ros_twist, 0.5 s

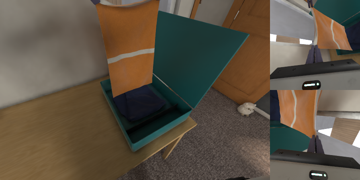R 722 -235 1301, 72 19 -67, 64 20 74, 3. L 643 21 1303, 76 -34 -55, -63 -21 -74, 4. Base. Head -11 45. Camera 150 -16 1341, 70 -14 -70, -20 -98 0

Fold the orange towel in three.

right_twist: {linear: {x: 0.000, y: 0.000, z: 0.000}, angular: {x: 0.00, y: 0.00, z: 0.00}}
right_gripper: {position: 0.004}
left_twist: {linear: {x: 0.000, y: 0.000, z: 0.000}, angular: {x: 0.00, y: 0.00, z: 0.00}}
left_gripper: {position: 0.004}
cmd_vel: {linear: {x: 0.000, y: 0.000}, angular: {z: 0.000}}
head: {pan: 0.00, tilt: 0.00}
